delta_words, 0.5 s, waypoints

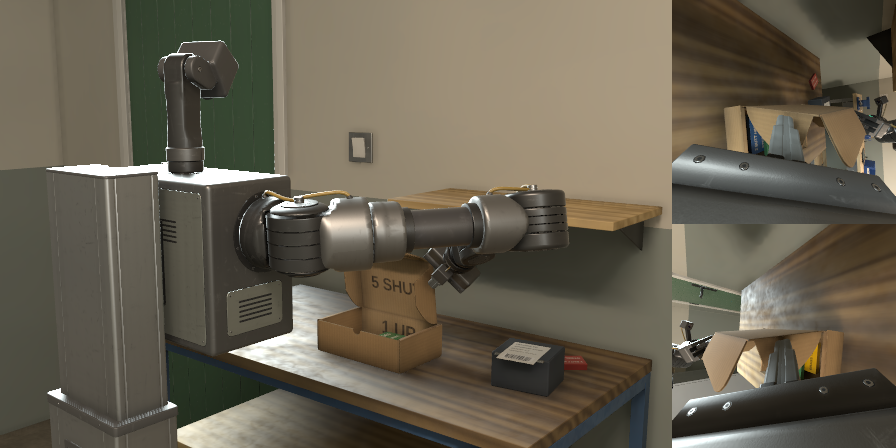R 217 416 1695, -28 57 77, 69 68 -25, 0. L 33 416 1862, 79 57 -21, 31 -68 -67, 0. Base. Camera 598, 0 17 99, 100 1 0

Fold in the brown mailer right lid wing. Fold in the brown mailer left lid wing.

R left 40 down 38 near 39 tipnear 3 tipleft 4 L left 36 down 39 near 43 tipnear 4 tipleft 3 open 1 B500500500
